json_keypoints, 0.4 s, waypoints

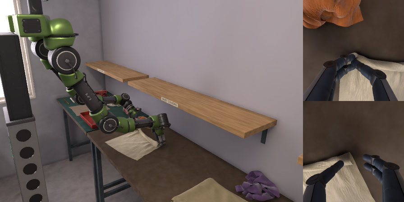R 651 -152 835, 22 16 -96, -14 -97 -19, 46, tips 0 -32 146, 12 30 147, -12 32 147. L 653 145 821, 19 -18 -97, 14 -97 20, 0, tips 0 3 143, 12 -5 147, -12 -1 144. Base. Camera -170 -1285 1607, 52 79 -33, 83 -55 0
{"right": {"points": [624.5, -170.3, 950.7, 655.3, -119.5, 841.3, 646.2, -183.8, 828.8], "thumb": [0.0, -32.1, 145.8], "index": [11.5, 30.3, 147.0], "middle": [-11.5, 31.9, 146.6]}, "left": {"points": [630.5, 166.8, 936.7, 654.2, 135.7, 822.8, 651.5, 155.1, 818.7], "thumb": [0.0, 2.7, 143.2], "index": [11.5, -4.6, 147.3], "middle": [-11.5, -1.3, 144.0]}, "base": [0.0, 0.0, 0.000]}

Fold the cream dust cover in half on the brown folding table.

{"right": {"points": [617.2, -182.5, 968.9, 650.6, -135.1, 858.0, 641.1, -204.8, 848.1], "thumb": [0.0, -34.8, 145.7], "index": [11.5, 32.7, 146.5], "middle": [-11.5, 33.8, 146.4]}, "left": {"points": [642.4, 173.0, 925.5, 660.3, 141.3, 810.8, 657.5, 160.7, 806.7], "thumb": [0.0, -17.2, 131.0], "index": [11.5, 16.4, 135.9], "middle": [-11.5, 11.4, 137.0]}, "base": [-0.4, 0.0, 0.000]}
